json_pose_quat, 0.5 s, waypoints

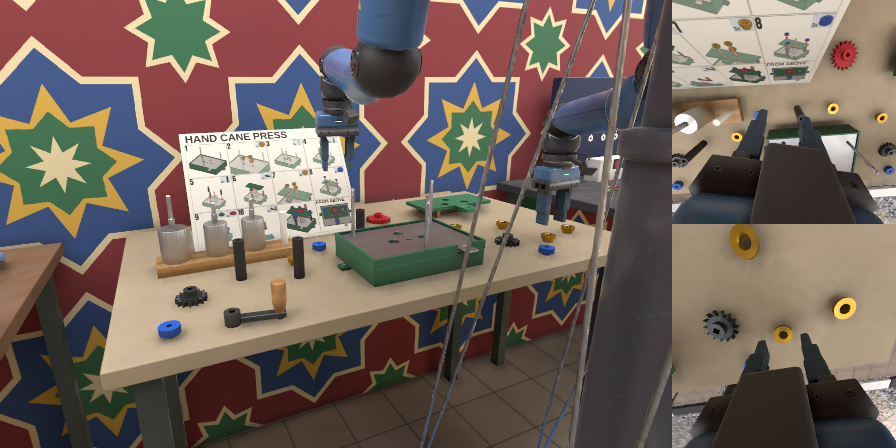R 312 -327 60, 0 -1 -100, -1 -100 1, 47. L 553 119 191, 16 -5 -99, -25 -97 0, 47. Base. Camera -348 511 337, 88 -38 -29, -40 -92 -2
{"right": {"position": [0.312, -0.327, 0.060], "rotation": [0.003, 1.000, -0.005, -0.002], "gripper": 0.047}, "left": {"position": [0.553, 0.119, 0.191], "rotation": [0.012, 0.988, -0.128, 0.084], "gripper": 0.047}, "base": [0.000, 0.000, 0.000]}

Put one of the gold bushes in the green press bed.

{"right": {"position": [0.313, -0.326, 0.021], "rotation": [-0.002, 1.000, -0.005, 0.001]}}
